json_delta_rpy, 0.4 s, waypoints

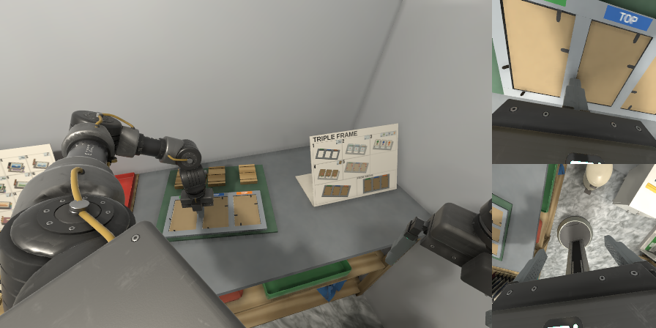R 378 -73 409, 0 0 -100, 0 -100 0, 110. L 360 513 45, 0 0 -100, 73 -68 0, 0. Head 42 41. Camera 111 56 733, 56 50 -66, 67 -74 0

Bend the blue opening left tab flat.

{"right": {"position": {"x": 1.2, "y": 0.3, "z": -0.6}, "rotation": {"roll": 0.0, "pitch": 0.1, "yaw": 0.0}}, "left": {"position": {"x": 13.6, "y": -13.2, "z": -16.8}, "rotation": {"roll": -0.1, "pitch": 0.1, "yaw": 0.0}}}
